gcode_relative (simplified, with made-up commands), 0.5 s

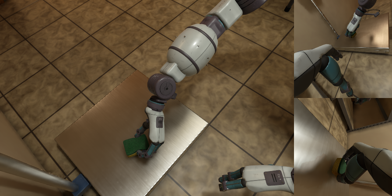R 892 164 128, 61 19 -77, -29 96 1, 49, tips 21 21 154, 30 90 155, 6 90 155. L 555 327 214, 0 0 -100, -100 0 0, 119, tips 21 13 152, 30 -130 154, 6 -130 154. Camera 831 419 917, 4 -51 -86, -100 2 -5

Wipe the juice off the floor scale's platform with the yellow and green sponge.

T1 G91 G1 X33.5 Y3.3 Z-1.1 A0.0 B0.0 C0.0 S33.7
T2 G91 G1 X0.2 Y-0.5 Z0.0
